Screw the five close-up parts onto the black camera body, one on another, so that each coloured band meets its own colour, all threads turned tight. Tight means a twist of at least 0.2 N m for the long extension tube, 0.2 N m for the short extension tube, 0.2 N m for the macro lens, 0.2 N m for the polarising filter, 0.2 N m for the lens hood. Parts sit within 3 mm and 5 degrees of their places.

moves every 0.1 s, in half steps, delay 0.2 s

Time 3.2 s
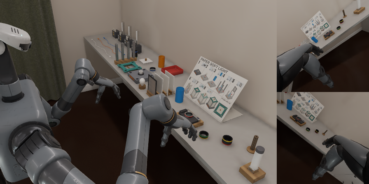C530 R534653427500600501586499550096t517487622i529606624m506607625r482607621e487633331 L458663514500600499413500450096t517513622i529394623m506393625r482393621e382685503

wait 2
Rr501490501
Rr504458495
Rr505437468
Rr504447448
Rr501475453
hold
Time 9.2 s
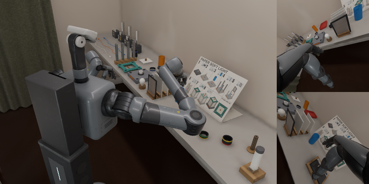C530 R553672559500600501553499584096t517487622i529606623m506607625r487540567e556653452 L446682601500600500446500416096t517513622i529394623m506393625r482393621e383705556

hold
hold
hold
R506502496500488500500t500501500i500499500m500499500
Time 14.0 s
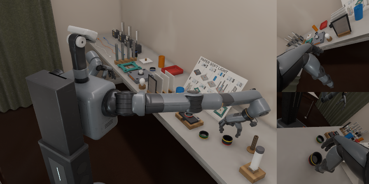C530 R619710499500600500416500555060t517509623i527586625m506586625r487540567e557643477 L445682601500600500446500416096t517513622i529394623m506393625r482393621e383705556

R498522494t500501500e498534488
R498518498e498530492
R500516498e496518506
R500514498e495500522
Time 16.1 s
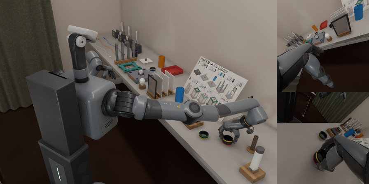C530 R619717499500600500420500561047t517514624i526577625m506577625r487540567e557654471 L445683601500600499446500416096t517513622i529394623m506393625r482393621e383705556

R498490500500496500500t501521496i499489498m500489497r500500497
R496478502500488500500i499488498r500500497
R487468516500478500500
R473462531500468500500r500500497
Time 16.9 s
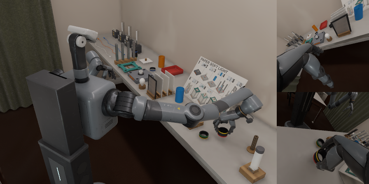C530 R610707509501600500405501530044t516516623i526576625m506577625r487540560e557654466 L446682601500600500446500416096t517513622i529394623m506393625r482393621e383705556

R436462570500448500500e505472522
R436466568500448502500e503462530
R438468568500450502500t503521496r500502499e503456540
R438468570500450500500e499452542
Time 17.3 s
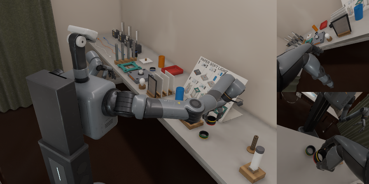C530 R596699524500600500400500490044t516516623i526576625m506577625r487541557e558647470 L446683601500600500446500416096t517513622i529394623m506393625r482393621e383705556

R436474572502450500500e496458548
R436480570502450500500e492462554 Le502500500
R442490562500456500500e490470556
R454500552500464500500e486480548
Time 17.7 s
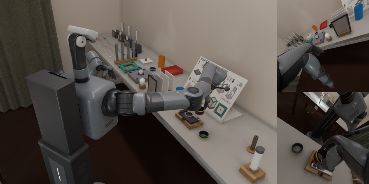C530 R582694539500600500412500453044t517516623i526576625m506576625r486543556e557637481 L445682601500600500446500416096t517513622i529394623m506393625r482393621e383705556

R469510533500474500500e491492534
R483516517500482500500e493502520
R494512506500490500500e498504510
hold
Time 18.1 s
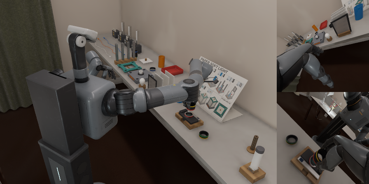C530 R574696548500600500424500435044t517516623i526576625m506576625r486543556e555635489 L445683601500600500446500416096t517513622i529394623m506393625r482393621e383705556

R500500500
hold
R500502500
R500514500e498496502
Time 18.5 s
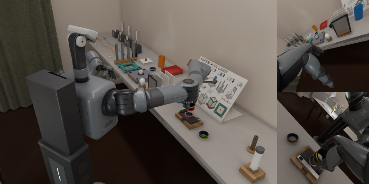C530 R574696548500600500425500434044t517516623i526576625m506576625r486543556e555635489 L446682601500600500446500416096t517513622i529394623m506393625r482393621e383705556

R500528498e498496504
R500534500e496502504
R500532500
R500524500
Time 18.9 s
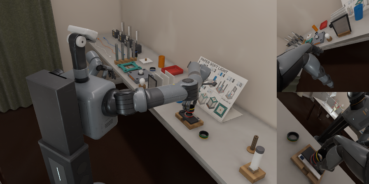C530 R574702548500600500425500434044t517516623i526576625m506576625r486543556e554635490 L446682601500600500446500416096t517513622i529394623m506393625r482393621e383705556

R500516500
R500510500502506500500
R500506500500516500500
R500504500500534500500
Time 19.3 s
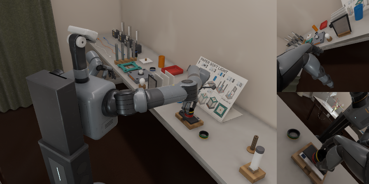C530 R574705548500600500425500434044t517516623i526577625m506577625r486543556e554637491 L446682601500600500446500416096t517513622i529394623m506393625r482393621e384705556

R502504500500554500500
R502506500500576500500
R502506500500594500500
R504504500502602502500
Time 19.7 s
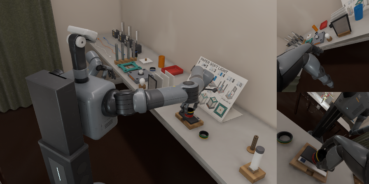C530 R574706548501600500405501469044t517516623i526577624m506577624r486543556e556637485 L445682601500600500446500416096t517513622i529394623m506393625r482393621e384705556

R504504500502602502500
R506504500500602502500t501520496e503470410
R506506500500602502500
R508506500500602500500
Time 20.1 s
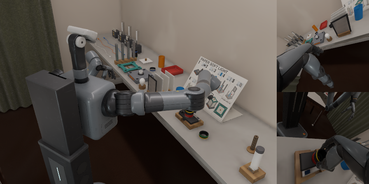C530 R574706547500600500410500544044t518517623i526577624m506577625r486543556e558633466 L445682601500600500446500416096t517513622i529394623m506393625r482393621e383705556

R508506500500602500500
R510506498502590500500
R512508498502578500500
R512508498500572500500
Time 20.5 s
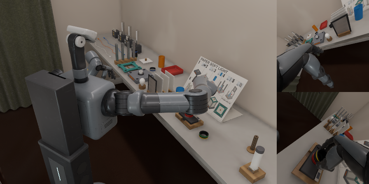C530 R573705548500600499455501589044t518517623i526577624m506577624r486543556e556628453 L445682601500600500446500416096t517513622i529394623m506393625r482393621e383705556

R512508498500568498500t499519497
R512508498500562498500
R510508496500560500500
R510508494500564500500
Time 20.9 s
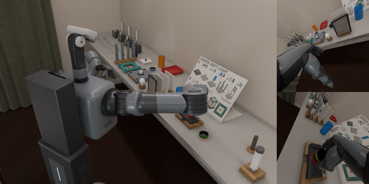C530 R573705548500600499505501600043t519517623i526577624m506575624r486543556e553623444 L445682601501600500446500416096t517513622i529394623m506393625r482393621e383705556

R510506496502570498500t498521496m500492498e500502500
R510506496502574498500 L504500500
R508506498500586500500
R510506498500596500500
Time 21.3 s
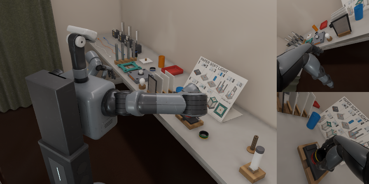C530 R573705548500600500552500586043t518516623i526576624m506574624r486543556e553624443 L445682601500600500446500416096t517513622i529394623m506393625r482393621e383705556

R510506496500602498500
R508504496500604498500e517522577
R508504496498604498500
R506504496498604500500t502522496i500492499m500494499 L502500500
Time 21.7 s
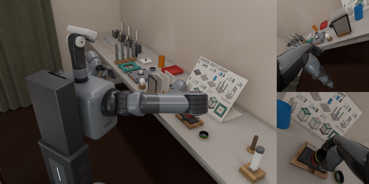C530 R573706548499600501598501522043t515515623i526575624m506573624r486543556e557629455 L445682601500600500446500416096t517513622i529394623m506393625r482393621e383705556

R504504496498604500500
R504504498498602498500t505523496
R504502498498592498500e494520570
R504502498498578500500
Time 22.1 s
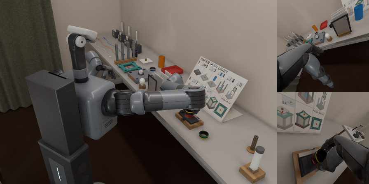C530 R574706548500600501585501447043t513514623i526574624m506574624r486543556e558635473 L445682601500600500446500416096t517513622i529394623m506393625r482393621e383705556

R504502498500548500500
R504502498500518500500
hold
Rt506522497
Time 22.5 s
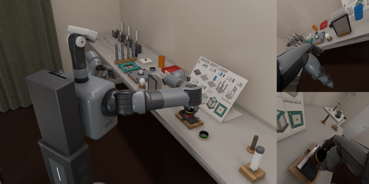C530 R573706548500600501560501420043t514515623i526575624m506574624r486543556e557637480 L445682601500600500446500416096t517513622i529394623m506393625r482393621e383705556

Rt505518498i500493499m500495499
R506502498500506500500t502507500i500497500m500498500
R506504498500510500500t499500500i500501500m500501500
Rt499499500
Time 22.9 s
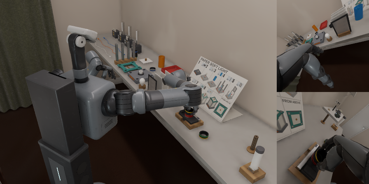C530 R574706548500600500559501419044t515514623i526575625m506574624r486543556e557637480 L445682601500600500446500416096t517513622i529394623m506393625r482393621e383705556

R504502500500494500500t500499500i500502500m500502500
R502500500500464500500t501499500i500503500m500503500
R502498500500434498500t502496500i501506500m500507500r500500501
R502498498500412498500t503497500r500499505e506476442
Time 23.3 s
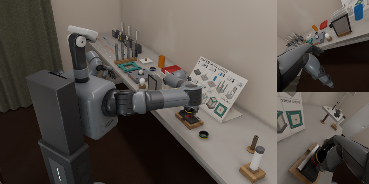C530 R574706548499600500562501421048t513511623i526576625m506576624r486543556e557637480 L446683601500600499446500416096t517513622i529394623m506393625r482393621e383705556

R502500498500398500500t503498500r500497506
R500498500500392500500t502501500r500498507
R500500500500392500500i500501500r500499505
R502500500500392500500t500502500r500500504
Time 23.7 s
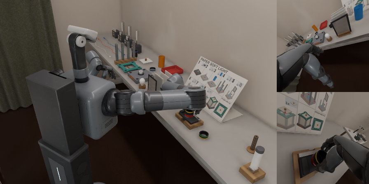C530 R574706548500600500599500489057t517508623i527582625m506582624r487541562e558632463 L445682601500600499446500416096t517513622i529394623m506393625r482393621e383705556

R502498500500390500500
R502496500502392500500
R502496500502396502500
R502498500502410502500t500502500
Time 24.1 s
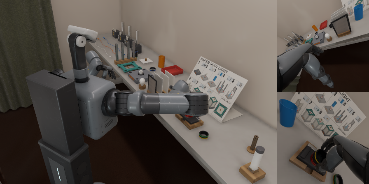C530 R574706548500600499581501558057t517509623i527582625m506582624r487541566e556628449 L445682601500600499446500416096t517513622i529394623m506393625r482393621e383705556

R502498502502428500500t500501500
R500498502502438500500e498484506
R500498500500440502500
R502496500500440500500
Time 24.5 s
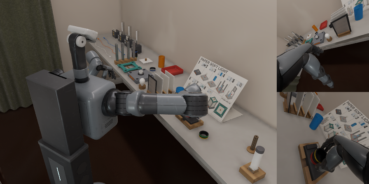C530 R574706548500600499526501597055t517511624i527582625m506582624r487541566e553623443 L446682601500600500446500416096t517513622i529394623m506393625r482393621e383705556

R498500500500440500500
R496500502500440500500
R496498502500434500500
R496498500500420502500
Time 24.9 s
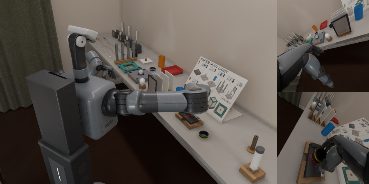C530 R574705548501600500481500598055t517511624i527582625m506582624r487541566e554623447 L446682601500600500446500416096t517513622i529394623m506393625r482393621e383705556

R496498500500408502500
R498500502500400500500
R498500500500392500500
R498500500498390500500e501532600
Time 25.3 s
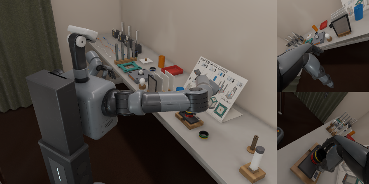C530 R574705548500600501424500565055t517511624i527582625m506582624r487541566e558629460 L446682601500600500446500416096t517513622i529394623m506393625r482393621e383705556

R498502498498390498500
R498500498498390498500
R498500498498392498500e485516586
R500500498498404496500
